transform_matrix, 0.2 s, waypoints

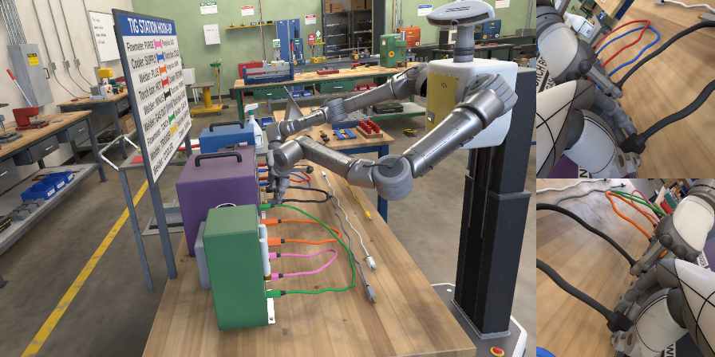R 731 -87 70, 21 0 -98, 2 100 1, 20, tips 15 31 134, 26 66 135, 7 68 135, -11 47 60. L 730 34 73, 24 0 -97, -3 100 0, 20, tips 15 -31 134, 26 -67 135, 7 -68 134, -12 -47 60. Base. Camera 779 1316 650, -1 -93 -36, -99 5 -9
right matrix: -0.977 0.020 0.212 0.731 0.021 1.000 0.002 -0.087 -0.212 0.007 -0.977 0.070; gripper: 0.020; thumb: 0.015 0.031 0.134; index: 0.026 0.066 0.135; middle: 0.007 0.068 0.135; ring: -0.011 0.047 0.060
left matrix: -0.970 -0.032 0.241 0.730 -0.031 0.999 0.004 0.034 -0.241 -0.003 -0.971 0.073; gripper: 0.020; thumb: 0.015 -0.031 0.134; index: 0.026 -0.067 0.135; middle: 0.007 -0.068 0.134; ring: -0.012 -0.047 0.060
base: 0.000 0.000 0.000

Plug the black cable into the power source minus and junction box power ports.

right matrix: -0.977 0.021 0.213 0.738 0.022 1.000 0.001 -0.087 -0.213 0.006 -0.977 0.072; gripper: 0.006; thumb: 0.016 0.060 0.123; index: 0.024 0.054 0.131; middle: 0.006 0.057 0.130
left matrix: -0.970 -0.035 0.239 0.736 -0.036 0.999 0.003 0.033 -0.239 -0.006 -0.971 0.075; gripper: 0.005; thumb: 0.011 -0.058 0.124; index: 0.024 -0.056 0.131; middle: 0.006 -0.056 0.130; ring: -0.011 -0.046 0.060
